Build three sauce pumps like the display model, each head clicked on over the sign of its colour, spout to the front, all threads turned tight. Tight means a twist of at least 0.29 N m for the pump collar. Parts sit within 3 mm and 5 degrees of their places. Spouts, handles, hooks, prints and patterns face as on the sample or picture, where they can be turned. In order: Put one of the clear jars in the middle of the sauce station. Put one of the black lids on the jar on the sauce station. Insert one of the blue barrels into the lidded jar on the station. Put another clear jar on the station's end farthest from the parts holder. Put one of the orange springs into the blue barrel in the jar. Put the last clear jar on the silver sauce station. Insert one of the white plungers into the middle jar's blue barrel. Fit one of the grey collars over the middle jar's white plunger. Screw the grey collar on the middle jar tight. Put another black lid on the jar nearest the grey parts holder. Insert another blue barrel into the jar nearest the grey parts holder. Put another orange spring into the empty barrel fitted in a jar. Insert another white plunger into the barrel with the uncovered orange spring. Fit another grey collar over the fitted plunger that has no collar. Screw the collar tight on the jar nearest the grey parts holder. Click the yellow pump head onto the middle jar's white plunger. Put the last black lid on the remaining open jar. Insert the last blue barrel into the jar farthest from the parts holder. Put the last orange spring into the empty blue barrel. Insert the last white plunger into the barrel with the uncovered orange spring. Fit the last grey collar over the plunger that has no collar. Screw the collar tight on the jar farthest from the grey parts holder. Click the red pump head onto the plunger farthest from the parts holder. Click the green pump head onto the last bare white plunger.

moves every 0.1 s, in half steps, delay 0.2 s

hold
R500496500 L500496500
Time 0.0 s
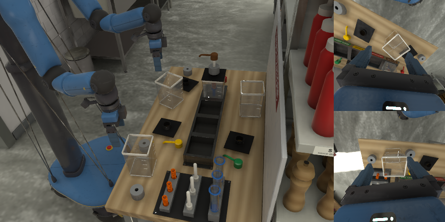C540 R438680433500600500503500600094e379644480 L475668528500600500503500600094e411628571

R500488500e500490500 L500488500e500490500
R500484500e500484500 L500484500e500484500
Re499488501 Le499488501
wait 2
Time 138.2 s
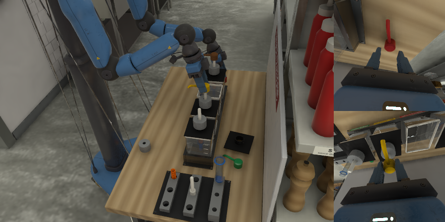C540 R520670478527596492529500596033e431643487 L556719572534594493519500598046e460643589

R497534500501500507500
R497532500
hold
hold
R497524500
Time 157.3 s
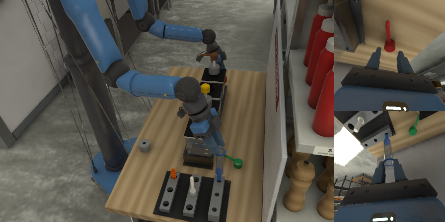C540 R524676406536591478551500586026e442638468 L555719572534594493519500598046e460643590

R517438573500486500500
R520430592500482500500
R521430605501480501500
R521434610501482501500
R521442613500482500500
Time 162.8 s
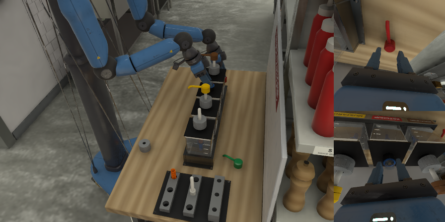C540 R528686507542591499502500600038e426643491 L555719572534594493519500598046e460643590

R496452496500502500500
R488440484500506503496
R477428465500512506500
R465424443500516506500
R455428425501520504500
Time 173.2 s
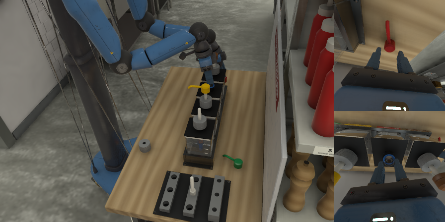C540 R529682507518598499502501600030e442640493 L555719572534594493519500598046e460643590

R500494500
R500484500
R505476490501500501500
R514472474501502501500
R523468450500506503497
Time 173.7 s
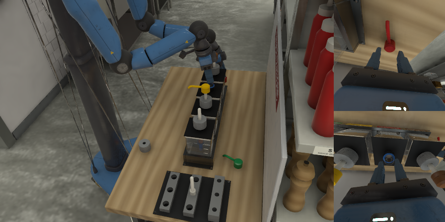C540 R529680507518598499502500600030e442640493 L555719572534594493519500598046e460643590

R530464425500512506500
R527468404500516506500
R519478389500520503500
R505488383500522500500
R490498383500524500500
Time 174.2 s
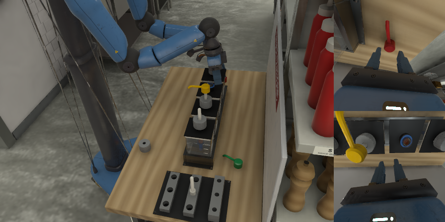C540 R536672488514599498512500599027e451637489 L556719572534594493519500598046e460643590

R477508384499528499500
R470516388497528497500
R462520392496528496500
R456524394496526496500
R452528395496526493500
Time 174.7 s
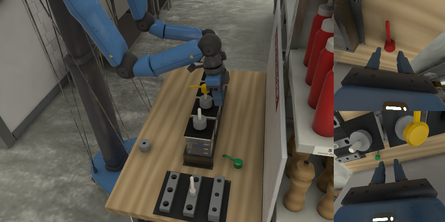C540 R531673456515599495536500593027e450637480 L555719572534594493519500598046e460643590

R451528397496526493500
R448530399495524494500
R445532399493522493500
R443532400492522491500
R442532402492520491500
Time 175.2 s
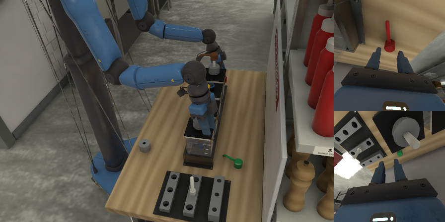C540 R518681427519597488557499582027e441640475 L555719572534594493519500598046e460643590

R444534408492518494500
R451532421492514494500
R460530437492510494500
R471528456493506495500
R483524472497504497500
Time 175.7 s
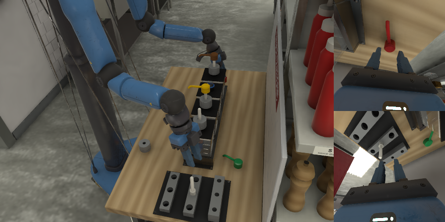C540 R503690402523595478570500571027e434641472 L555719572534594493519500598046e460643590

R494522490
R499516499
hold
hold
hold
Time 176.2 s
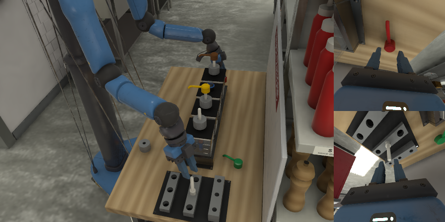C540 R500696397524594476572500570027e432641471 L555719572534594493519500598046e460643590

R500510503
R500522506499500501500
R500536503
R500544500
R500536500
R500520500
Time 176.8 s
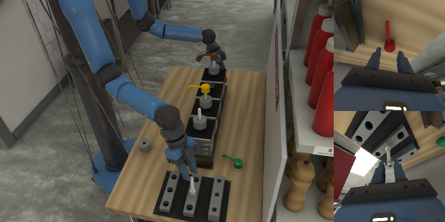C540 R500702398523594475572501570027e432641471 L555719572534594493519500598046e460643590

R500508500
hold
hold
R500498500500502500473
R500500500
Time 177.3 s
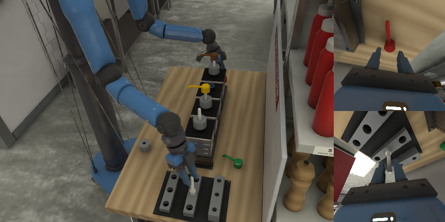C540 R500707398523594475572500570027e433641471 L555719572534594493519500598046e460643590

hold
hold
R500500500
hold
hold
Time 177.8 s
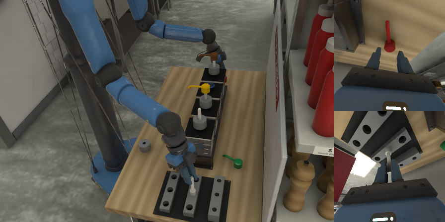C540 R500707398523594475572501569011e433641471 L555719572534594493519500598046e460643590

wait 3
R500486500
R499472501
R499460501
R500452503500498500500
R506444513500496500500
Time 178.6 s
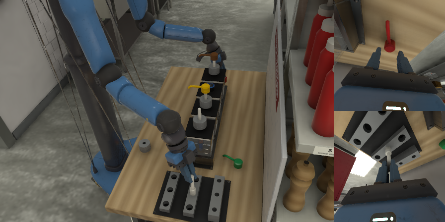C540 R500704398523594475572500569011e432641471 L555719572534594493519500598046e460643590

R517440528500492500500
R529430547500488500500
R539418562500484500500
R544414573501482499500
R548418581501482499500
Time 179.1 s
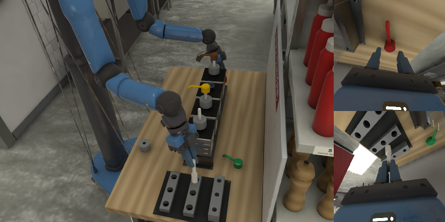C540 R503688404525594476568501573011e432641473 L555719572534594493519500598046e460643590

R552426585500482500500
R556434590500484500500
R560444597503484500500
R559456603503484500500
R556466608500484500500
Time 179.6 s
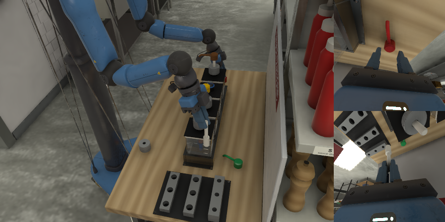C540 R518665429529594481554501584011e438641477 L555719572534594493519500598046e460643590

R550474613500484500500
R542480616501482499500
R531484619501480499500
R520486622501476499500
R507488622500474500500
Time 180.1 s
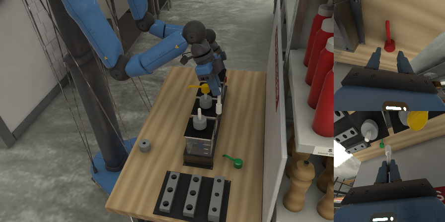C540 R532657460532594486540500592011e444639483 L556719572534594493519500598046e460643590

R496490622501472501500
R489492620503470500500
R484496608501472499500
R482500594500476500500
R485510570501480501500
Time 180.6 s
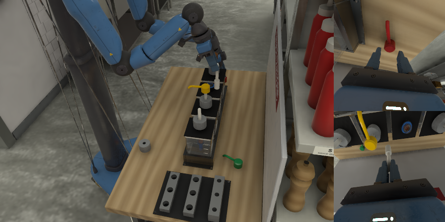C540 R532654493534594494515500599011e443640491 L555719572534594493519500598046e460643590

R487516546501486501500
R493520522500492500500
R498520507
R500512500
hold
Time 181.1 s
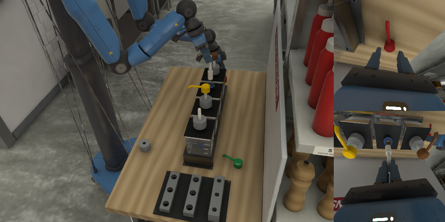C540 R528657507534594499502501600011e440641493 L555719572534594493519500598046e460643590

hold
hold
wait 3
R500508500503500500500
R499520501
R499528501
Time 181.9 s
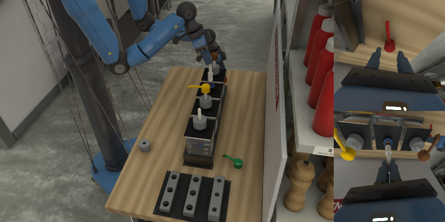C540 R529659507534594499502501600011e439641493 L555719572534594493519500598046e460643590

R499530501
R500534500
R499538499
R499542499
R499544499
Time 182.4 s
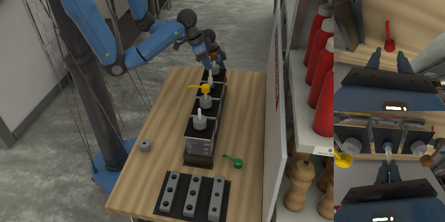C540 R528668507534594500502499600011e435642492 L555719572534594493519500598046e460643590

R497536500
R499524501
R500510500
hold
R500508500
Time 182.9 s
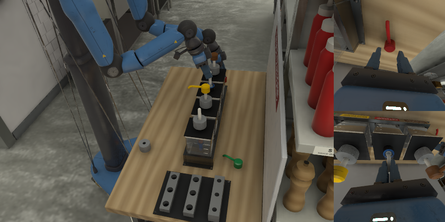C540 R528676507535594500502499600011e433642492 L555719572534594493519500598046e460643590

hold
R501500499500500500500
hold
hold
hold
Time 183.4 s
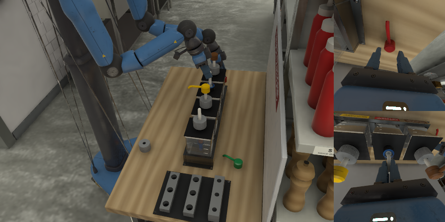C540 R528676507535594500502500600011e432642492 L555719572534594493519500598046e460643590

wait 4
R500500500500500500512
R500502500
R499506501
R499506501500500503500
hold
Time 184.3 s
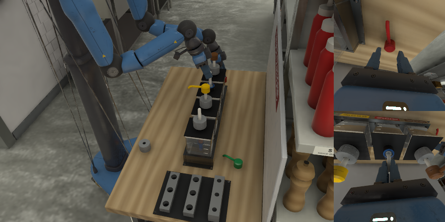C540 R528676507535594500502500600022e432643492 L555719572534594493519500598046e460643590

R501500499
hold
hold
hold
R499490501
R499478501
